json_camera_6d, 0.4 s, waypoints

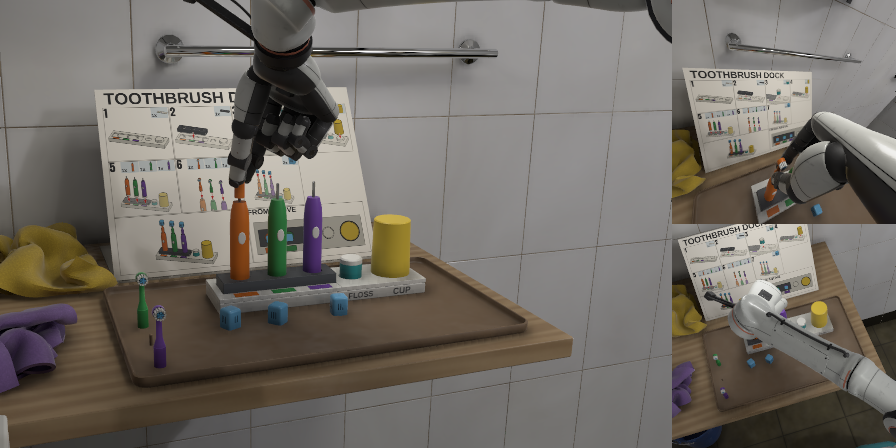R -119 -70 1039, -38 86 35, 36 -21 91, 0, tips 23 52 176, 23 77 178, 9 63 90, -14 60 80, -31 59 73. Camera 1190, 3 -97 -26
{"arm": {"position": [-0.119, -0.070, 1.039], "rotation": [-0.852, -0.470, 0.232, 0.365, -0.214, 0.906], "gripper": 0.000, "thumb": [0.023, 0.052, 0.176], "index": [0.023, 0.077, 0.178], "middle": [0.009, 0.063, 0.090], "ring": [-0.014, 0.060, 0.080], "little": [-0.031, 0.059, 0.073]}}

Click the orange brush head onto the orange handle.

{"arm": {"position": [-0.119, -0.056, 1.042], "rotation": [-0.860, -0.457, 0.228, 0.357, -0.218, 0.909], "gripper": 0.000, "thumb": [0.023, 0.066, 0.172], "index": [0.025, 0.064, 0.173], "middle": [0.009, 0.063, 0.090], "ring": [-0.014, 0.061, 0.079], "little": [-0.031, 0.059, 0.073]}}
